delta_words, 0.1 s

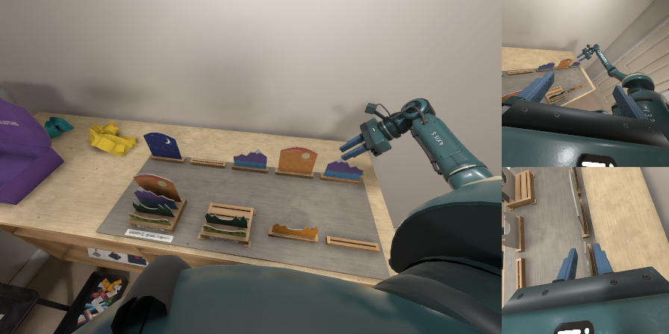R 310 458 493, -63 77 10, 15 0 99, 31. L -298 80 202, 84 32 44, 54 -40 -74, 110. Base. Head -21 47. Camera 604, 0 73 68, 100 0 0

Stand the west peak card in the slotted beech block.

R left 1 down 20 near 3 close 15 B500500500 E500499
